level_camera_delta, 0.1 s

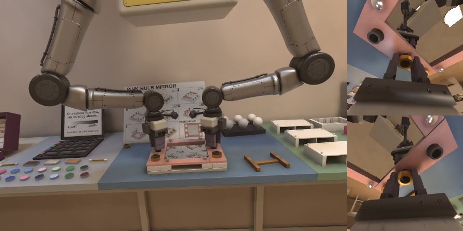R 128 297 744, 0 100 0, 62 0 79, 32. L -86 296 754, 1 100 1, 52 0 -85, 32. Base. Camera 361, -2 24 97, 100 8 0

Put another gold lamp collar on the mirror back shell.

R500505500500500500468 L500505500500500500468 B500500500
